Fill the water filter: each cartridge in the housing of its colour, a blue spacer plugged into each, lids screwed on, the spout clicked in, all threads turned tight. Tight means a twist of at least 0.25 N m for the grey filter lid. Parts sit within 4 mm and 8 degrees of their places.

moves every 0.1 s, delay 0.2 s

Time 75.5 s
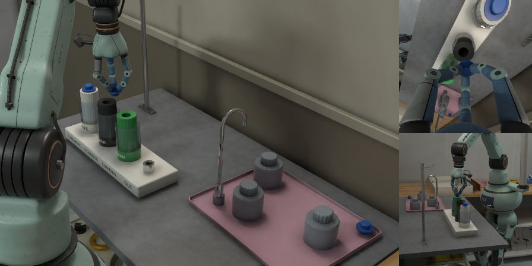C529 R442652590502600500573499568016t500486646i516509646m487508646e435555510

R498503500
hold
hold
hold
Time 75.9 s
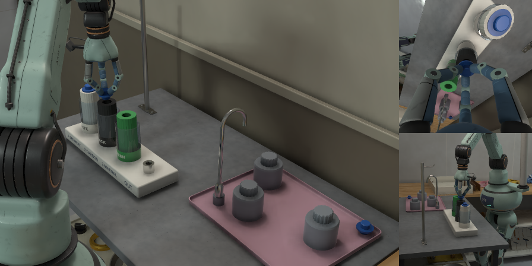C529 R435655590502600499573499568016t500486646i516509646m487508646e432556510

R501505501t500520488i471485479m529484478
R501510500t500522487i469484477m531483476
R501511500i469483477m532483475
R501510500
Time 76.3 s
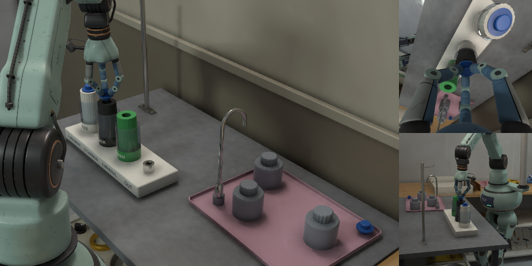C529 R436656590502600500573499568016t500486646i515509646m487508646e433556511

R500511500
R500512500
R500513500
R501513500
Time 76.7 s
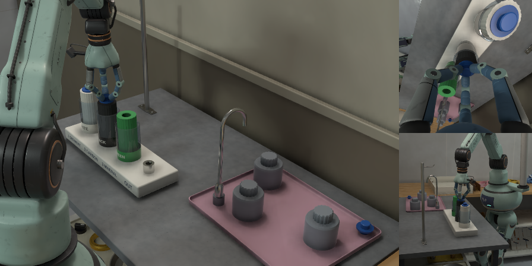C529 R436660590502600500573499568015t500486646i516509646m487508646e433557512

R501514500t500524486i470483478m531482476
hold
hold
R501508500
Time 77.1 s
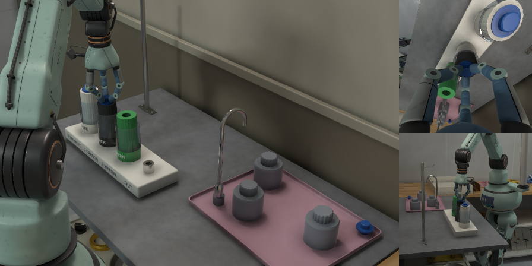C529 R436660590501600500573499568015t500486645i516509645m487508646e433558513

R501503500t500518490i476487485m524486483
R501502500t500506497i491495496m509495496
Rt500499500i501500500m499501500
Rt500497500i502502500m498502500
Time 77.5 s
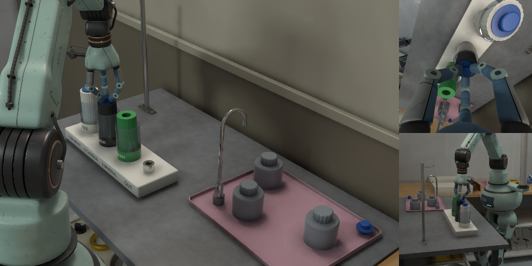C529 R436660590501600500573499568015t500486645i516509646m487508646e433558512

Rt500496500i504502500m496502500
Rt500489500i508505500m491506500
Rt500487501i510506501m489506500
Rt500491501i510507502m489506501
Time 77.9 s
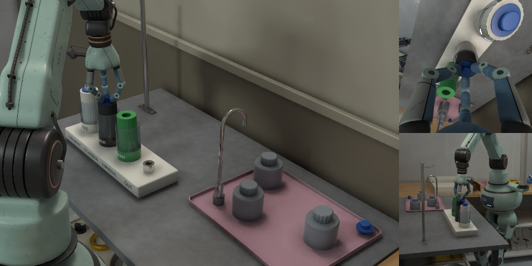C529 R436660590502600500573499568021t500483645i518510645m485509646e433558512

Rt500498500i509506502m496502500
Rt500501500i508505502m501500500
Ri503502501
Ri496498500m502499500
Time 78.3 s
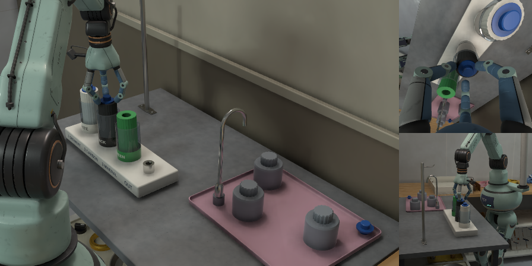C529 R436661590502600500573499568044t500472646i527516646m474515646e433558512

Ri494497500
Ri495497500
R500498500
R502487500
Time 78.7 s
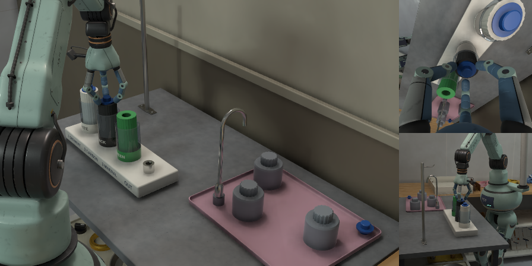C529 R436661590502600500573499568040t500473646i525515647m476514646e433558512

R507476499
R522475496500499500500
R539481494
R550493493499499500500
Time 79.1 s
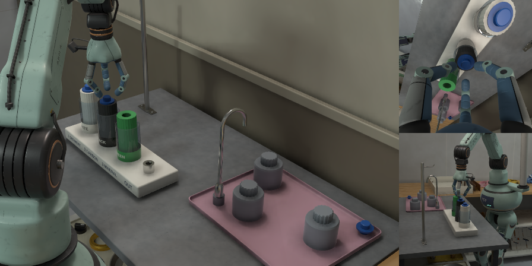C529 R438654590502600500573499568039t500473646i524514647m477514646e433556511

R554503493
R554508493500499500500
R555509492500498499500
R555509491
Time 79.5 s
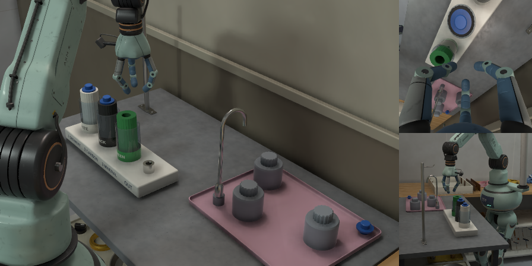C529 R460652587501600499572500569039t500473646i524514647m477514646e442555508

R555508492i499499500
R554508492499499500500t500503499i495497498m505497498
R554508492t500499500i499500500m500499500
R554509492500499499500t500500501i501501500
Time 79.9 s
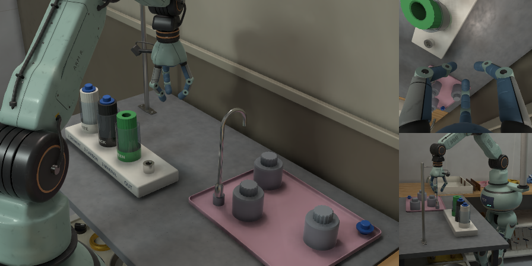C529 R484655583502600499571499571038t500473646i523513647m477514646e452558508

R554509490500499499500i502501501m498501501
R553509487500498499500
R553510485
R551510481500499499500
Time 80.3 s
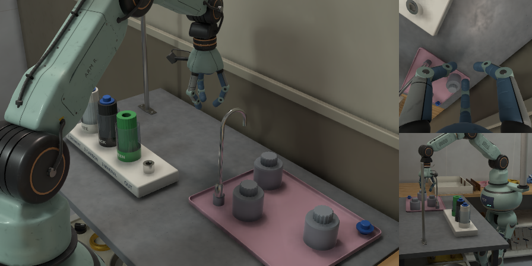C529 R507659579502600499569500572037t500473647i523513646m477513646e464565509

R549511478
R548511475500499499500
R546512473
R544512470499498499500
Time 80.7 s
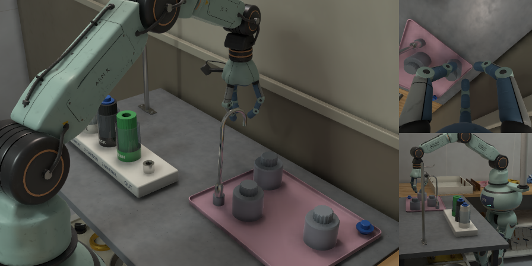C529 R530664571503600499568499573037t500473647i523513647m477513646e475572507

R542512466
R539513464500499500500
R537513462500499500500
R536513460
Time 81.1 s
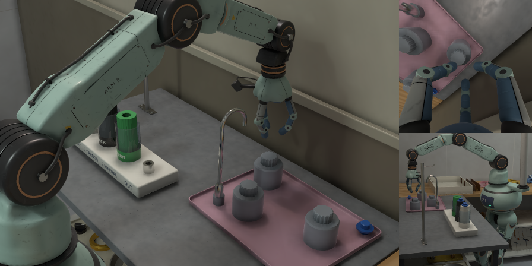C529 R549669557503600498566499575037t500473647i523513647m477513646e486578502

R535513459500499499500
R534513459500498499500
R534514459
R534513460499499500500
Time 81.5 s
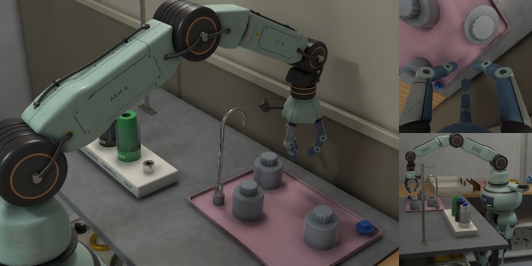C529 R565675540504600498565499576037t500473647i523513647m477513646e494581494

R535513458
R535513458500499499500
R534514459500499499500
R534514460
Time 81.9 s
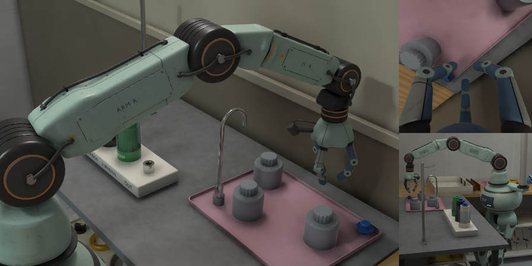C529 R578680524503600498564500577037t500473647i523513647m477513646e503588486

R534515461499499500500
R525517471
R515519482500499499500
R507511493
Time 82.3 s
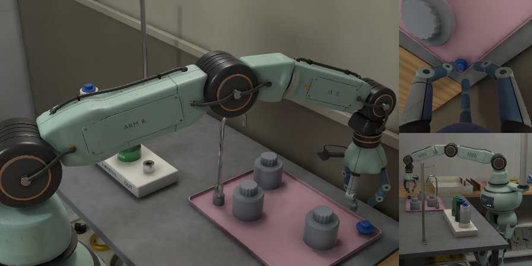C529 R593686507504600498563499578037t500473647i523513647m477513646e512601477

hold
R500500500
hold
hold
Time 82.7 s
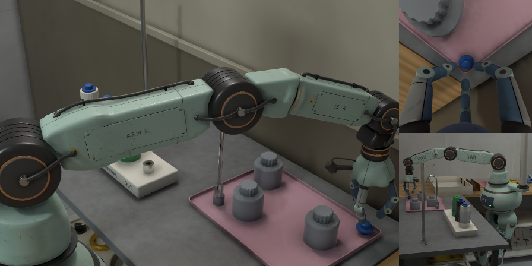C529 R597691502505600498562499579037t500473647i523513647m477513646e514608475

hold
R501507501
R501514502
R501518502
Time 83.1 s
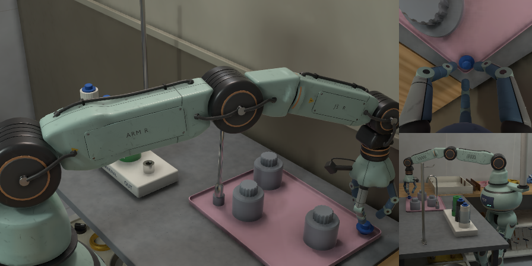C529 R597691502505600498562499579037t500473647i523513647m477513646e514607475

R502516502
R501510501
R500503501
hold
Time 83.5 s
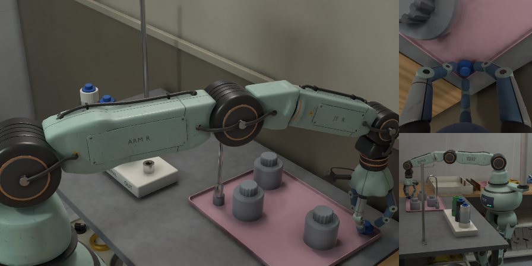C529 R597698503504600498562499579037t500473647i523513647m477513646e515614475

R500500500t500506499i495497500m504498500
hold
Rt500506500m504498500
Rt500504500i495497500m504498500
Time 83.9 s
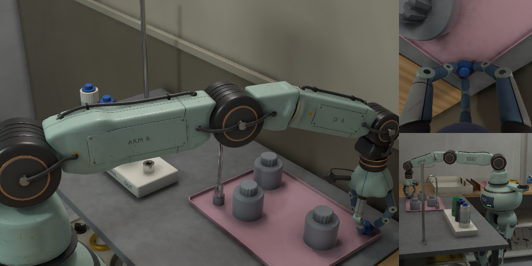C529 R597698503505600498562499579033t500476647i521512647m478512646e515615475

Rt500504500i495497500m504498500
Rt500505500i495497500m504498500
Rt500501500i499499499m502499500
Rt500507496i489494494m510494495
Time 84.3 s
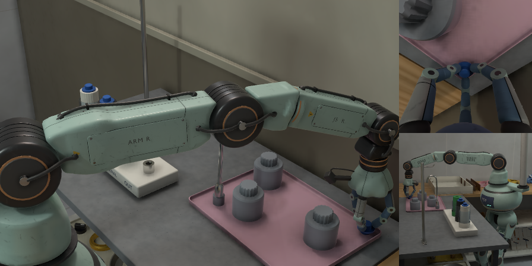C529 R597698503505600498562499579023t500481647i516509647m483510647e515615475

Rt500515492i479488487m519489488
Rt500521488i473484481m526485482
Rt500517491i480489487m521487486
Rt500513493i485492491m516489490
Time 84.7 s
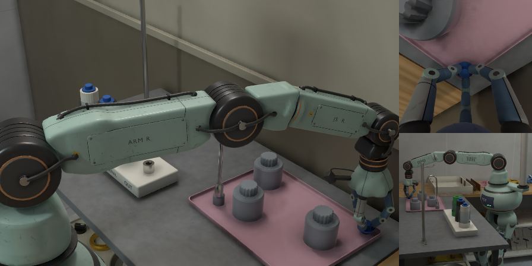C529 R597698503505600498562499579017t500483646i512507645m485509646e515615475

hold
hold
R499484500
R498467501
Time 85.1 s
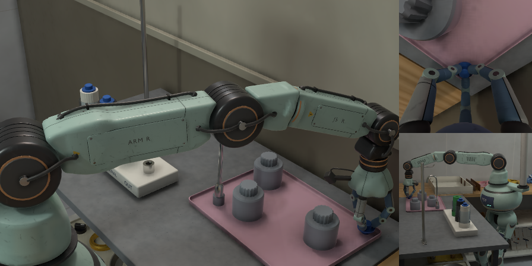C529 R597698503505600498562499579016t500483646i512507645m485509646e515615475

R495453501t500515493i484491490m518488489
R489449502t500514493i486492491m516489490
R479450502
R467456502
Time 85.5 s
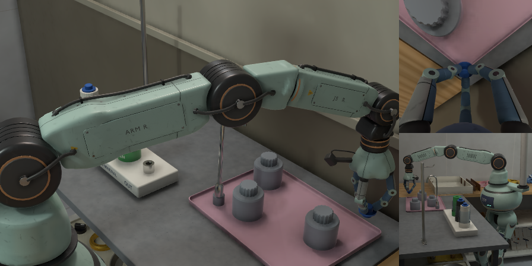C529 R596684503505600498562499579016t500483646i512507645m485509646e513604475

R456467502499500501500i484491490m517488489
R449478502t500517491i482490488m520486487
R446486502t500519490i480488486m522485485
R444490501t500520489i479488485m523484484
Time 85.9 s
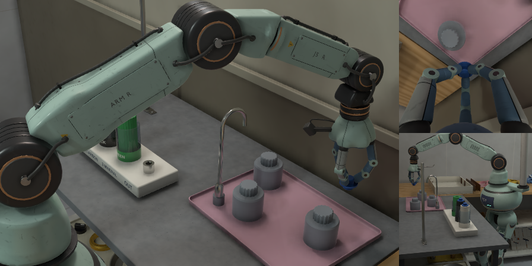C529 R581667504505600497562499579016t500483646i512507645m485509645e503577476

R444492502
R444492502500500502500i479488486
R443492502
R443492503
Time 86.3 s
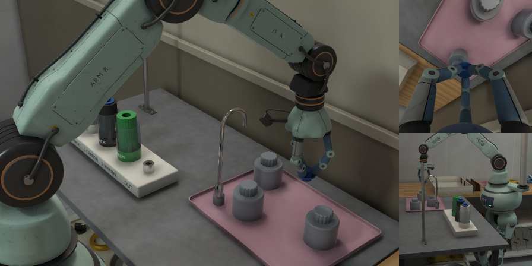C529 R557662505505600497562499578016t500484646i512507645m485509645e487556475

R445493506
R446493509
R447493512
R447493516
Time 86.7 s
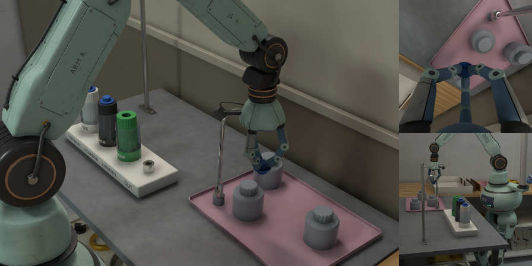C529 R532659506504600497562499578016t500484646i512507645m485509645e471544473

R449494521
R450494525
R453495529
R455496532
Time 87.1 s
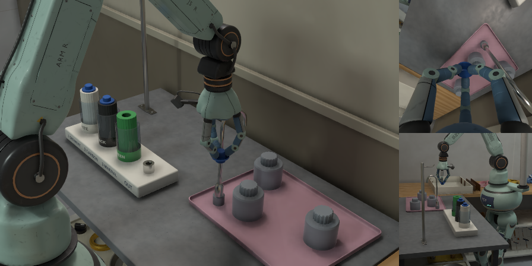C529 R512656513504600497562500578016t500484646i512507645m485509645e457537472

R458497536500500502500
R461497539t499520489i480488486m523483483
R461497542
R463497543
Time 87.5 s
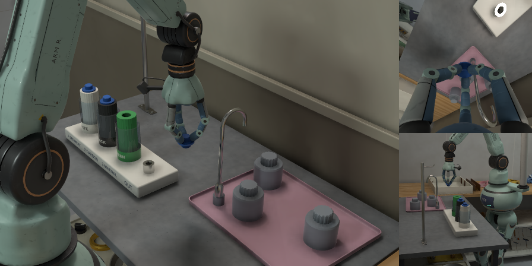C529 R492654526503600497562500578016t500484646i511507645m485509645e449535474

R464498543
R464499544
R465498543
R464498544
